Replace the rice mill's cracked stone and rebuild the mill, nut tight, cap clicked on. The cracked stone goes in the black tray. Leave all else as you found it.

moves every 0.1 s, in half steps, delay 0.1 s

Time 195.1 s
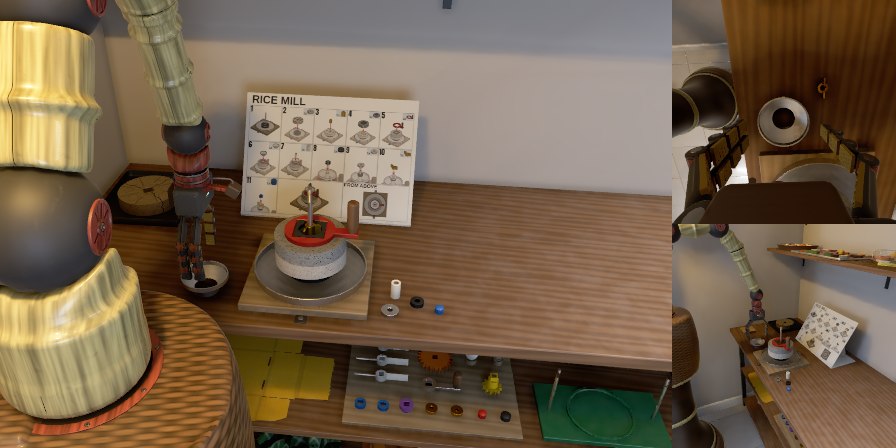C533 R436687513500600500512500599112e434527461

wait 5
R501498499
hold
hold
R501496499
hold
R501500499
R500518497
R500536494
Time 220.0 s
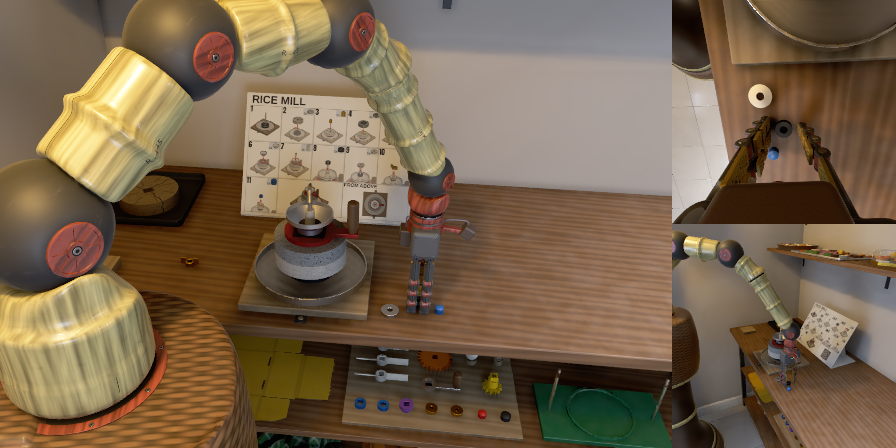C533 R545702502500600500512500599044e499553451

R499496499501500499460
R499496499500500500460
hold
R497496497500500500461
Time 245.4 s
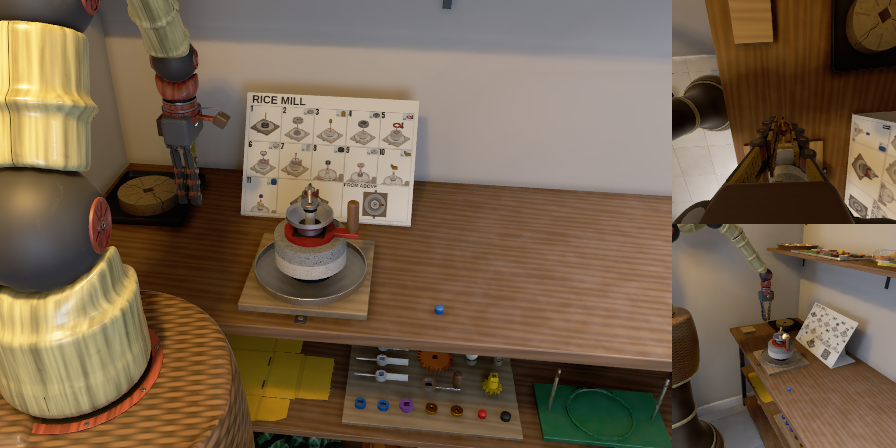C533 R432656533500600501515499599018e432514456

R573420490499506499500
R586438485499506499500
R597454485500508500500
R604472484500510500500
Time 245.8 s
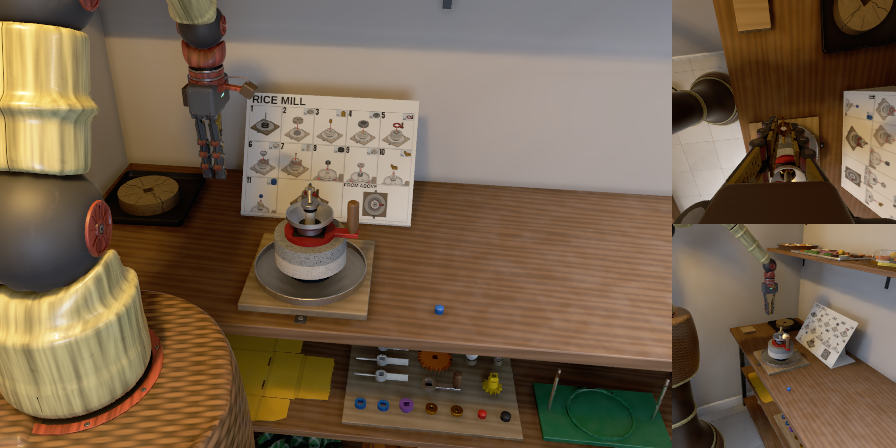C533 R449643531500600501520500598018e440506450

R606486485500510500500
R606494482499508499500
R603496482499508499500
R599500484500508497500
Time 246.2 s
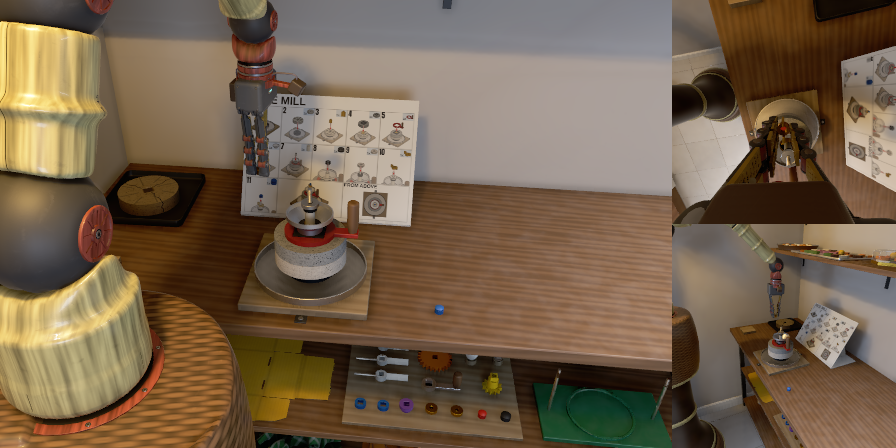C533 R471641528499600500526500597018e450506448

R589506485500508497500
R561516489
R530522492
R508514497501502499500
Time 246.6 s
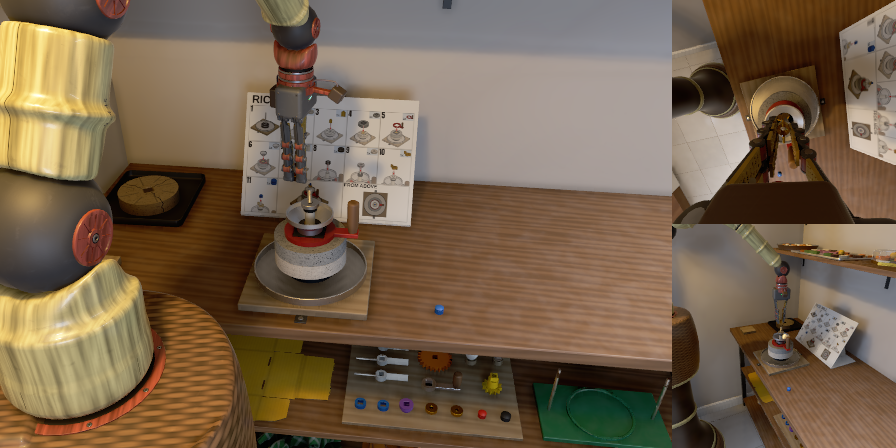C533 R485645526500600500530500596018e457509449

hold
hold
hold
hold
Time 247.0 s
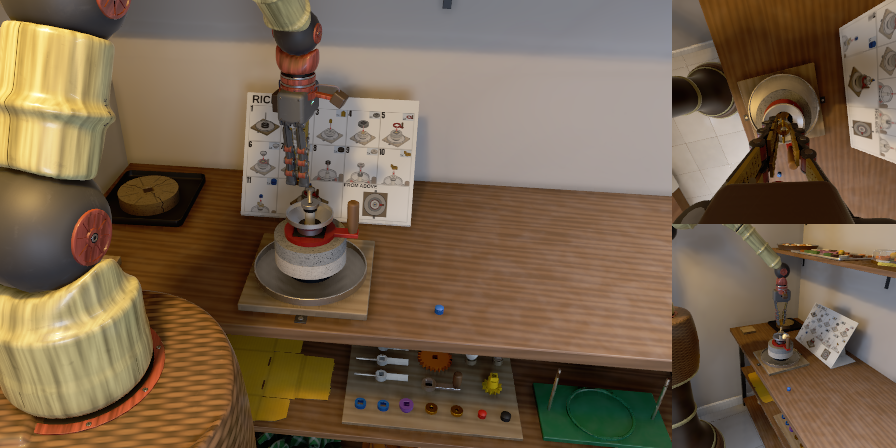C533 R486645526500600500531500595018e458509449

hold
hold
hold
hold
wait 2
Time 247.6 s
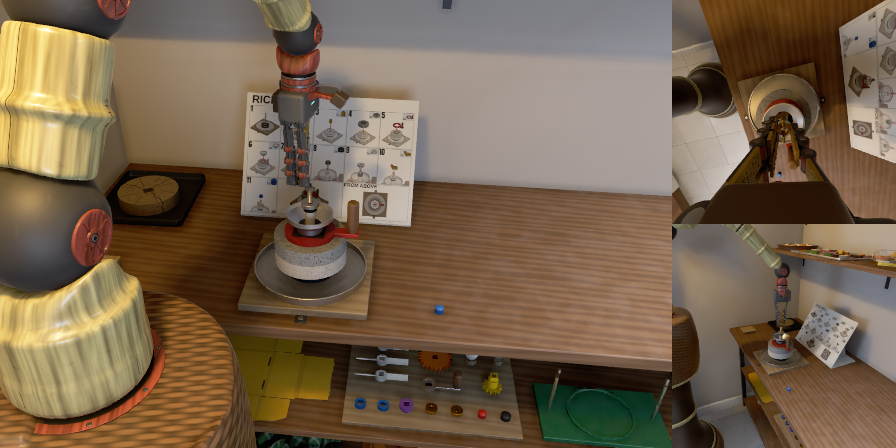C533 R486646526500600500531500595018e458510449

R496496496
hold
hold
R497496497
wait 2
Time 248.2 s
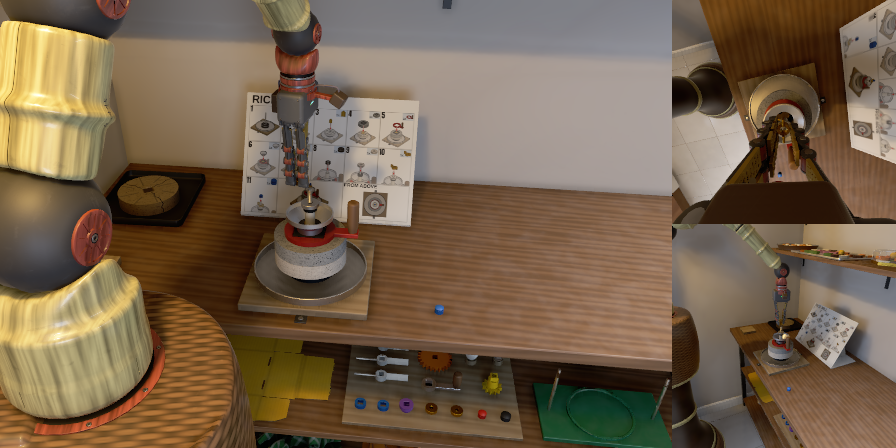C533 R485646526500600500531500595018e457509449

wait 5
R500496497
R504496496
R508498494
R511498494
R511498494
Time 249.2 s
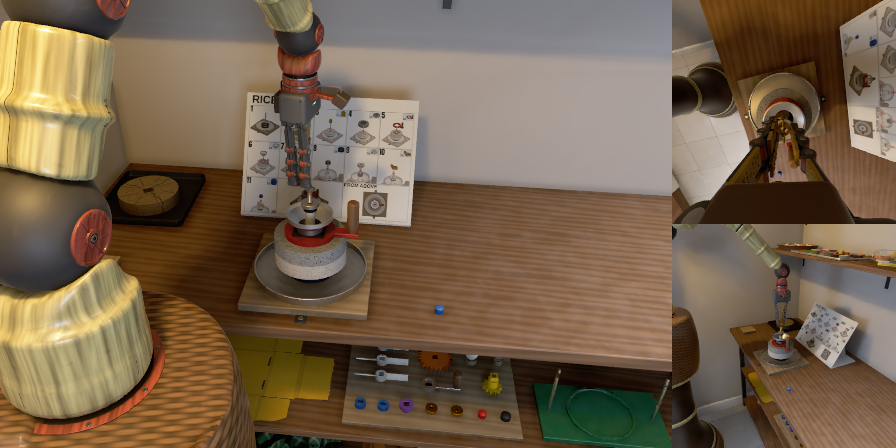C533 R487646525500600500531500595018e458510449

R508498494
R507498493
R508500494
R508500494
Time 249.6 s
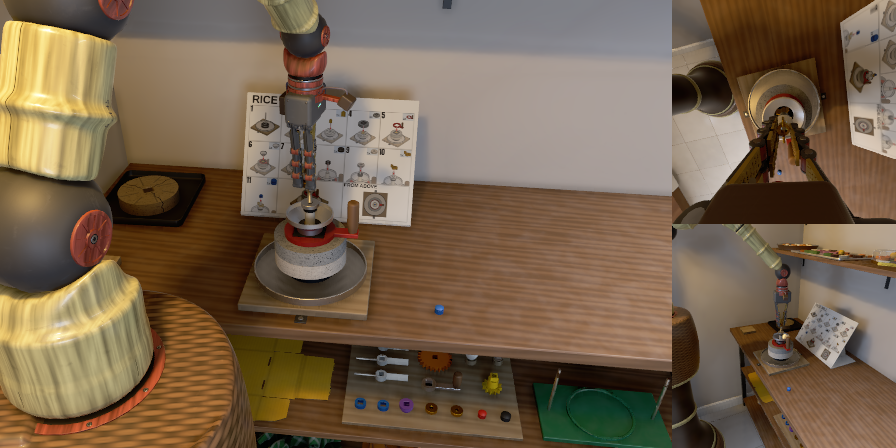C533 R489646524500600500531500595018e460510449

R506504497
R501506496
R498508496
R497506497
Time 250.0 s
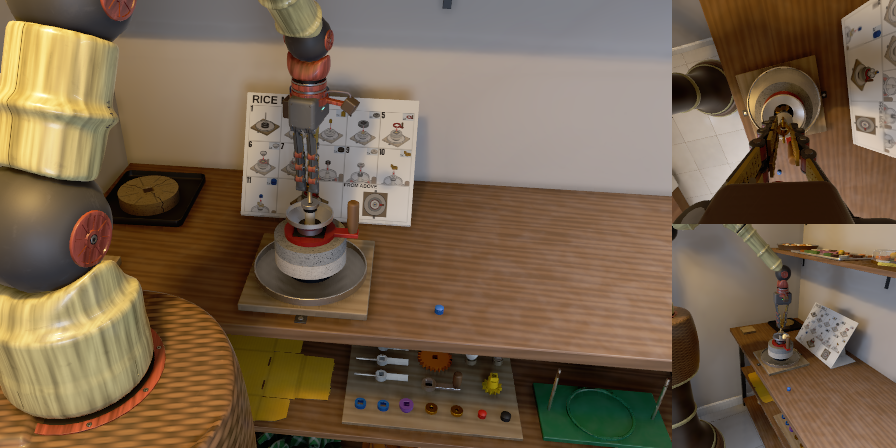C533 R490648524500600500531500595018e460511449

R499506499
R499508499
R498508496
R498508496
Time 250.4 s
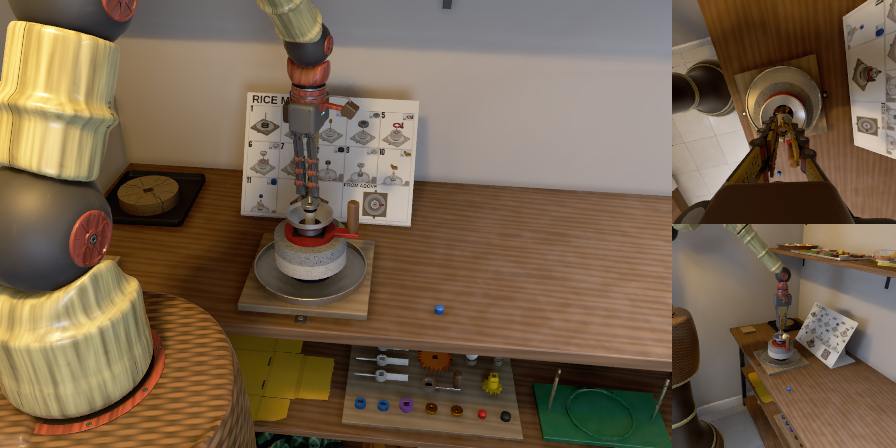C533 R490651524500600500531500595018e461512450

R497508497
R497508497
R497508497
R499506499
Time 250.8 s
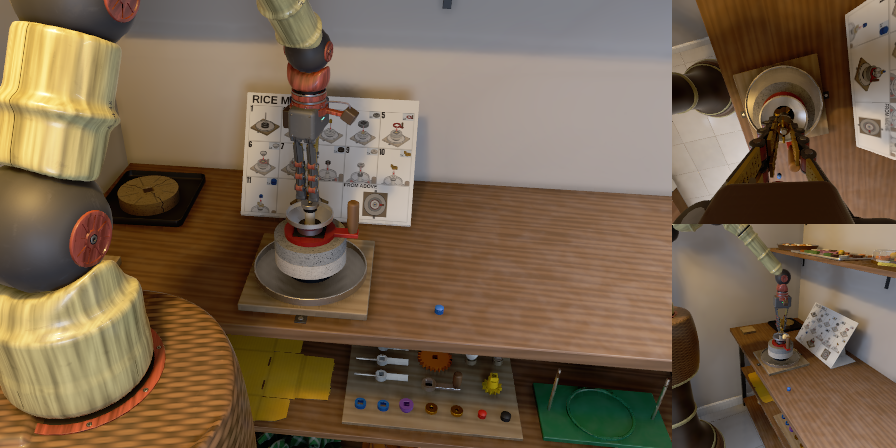C533 R490653524500600500531500595018e461514451

R499502499
hold
hold
R497498497500538500500
